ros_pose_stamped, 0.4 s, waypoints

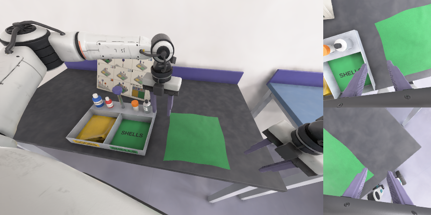R 415 -225 100, 6 12 -99, -66 -74 -13, 54. L 464 158 154, 0 0 -100, 7 -100 0, 54. Base. Head 22 46. Camera 145 30 531, 64 26 -72, 37 -93 0
right_pose: {position: {x: 0.4147, y: -0.2253, z: 0.1004}, orientation: {x: -0.932, y: 0.357, z: -0.006, w: 0.069}}
right_gripper: {position: 0.0537}
left_pose: {position: {x: 0.4637, y: 0.1581, z: 0.1538}, orientation: {x: -0.999, y: -0.037, z: 0.000, w: 0.000}}
left_gripper: {position: 0.0540}
base: {forward: 0.0000, left: 0.0000, turn_left: 0.000}
head: {pan: 0.383, tilt: 0.804}

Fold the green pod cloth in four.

right_pose: {position: {x: 0.4562, y: -0.1898, z: 0.0865}, orientation: {x: -0.890, y: 0.453, z: -0.004, w: 0.049}}
left_pose: {position: {x: 0.4683, y: 0.1322, z: 0.1269}, orientation: {x: -0.984, y: 0.180, z: -0.002, w: -0.002}}
